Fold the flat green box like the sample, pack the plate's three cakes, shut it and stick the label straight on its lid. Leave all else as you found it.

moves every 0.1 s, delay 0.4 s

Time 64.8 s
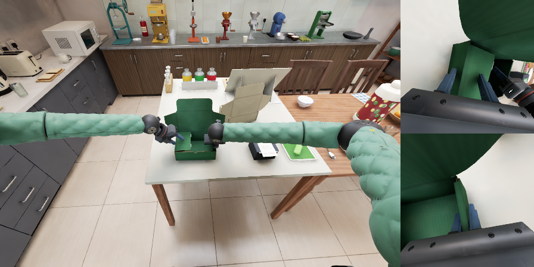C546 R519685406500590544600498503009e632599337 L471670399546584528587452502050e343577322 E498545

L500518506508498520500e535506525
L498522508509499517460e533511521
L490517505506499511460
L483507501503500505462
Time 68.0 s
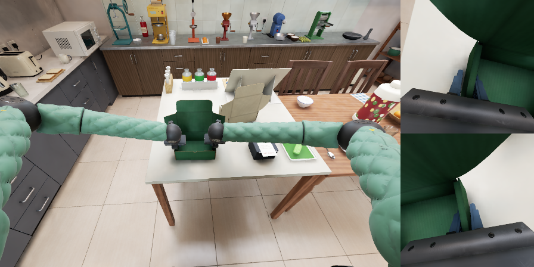C545 R519685406499590544600500502025e632599338 L466685404499590544600501502026e363577339 E498545

R506444485488500500500e507470505 L497442486489503499500e490463497
R517450486484500500500e512471501 L490446486488509498500e484467490
R540463489479500499500 L478456489489519496500e472472480
R561478493477499499500 L468467492490527495500
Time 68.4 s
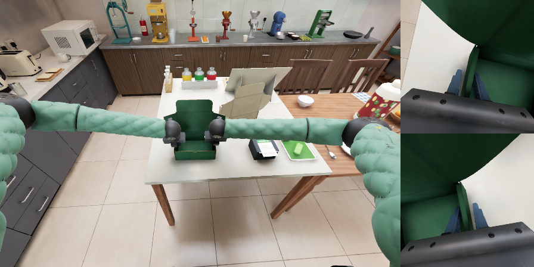C546 R519677403499591541600500502036e633596335 L466678401498591541600501502026e362574336 E498545

R570487499480500500500 L462471493491530494500
R574493505485500500500 L463472494492531493500
R573499511e527494476 L469474499495531492500
R573503516497500500500e524495477 L476479505499532491514
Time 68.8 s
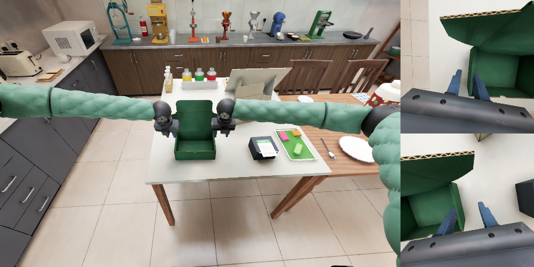C546 R531660399500598517600500502050e641583335 L460658397507596525599497484026e353559332 E498545

R570505518e520495480 L486485511504530489500
R572507519e517498481 L492490516508530488500
R570507519e514498484 L498493520510528487500
R569507518 L502494523512527486500
